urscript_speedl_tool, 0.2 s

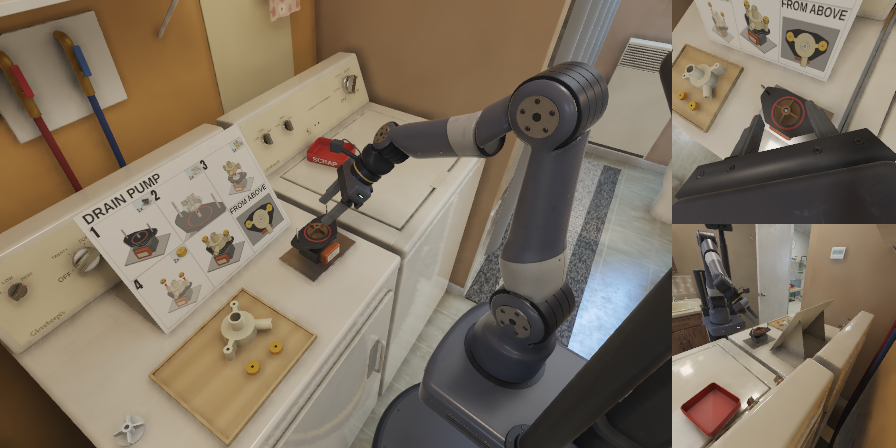R -25 613 698, -64 76 -6, -10 -1 99, 62. Camera 757, 0 69 73, 100 0 0

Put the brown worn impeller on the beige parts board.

speedl(in_tool([0.001, -0.004, 0.004, 0.00, 0.00, 0.00]), a=5)
rq_move(112)
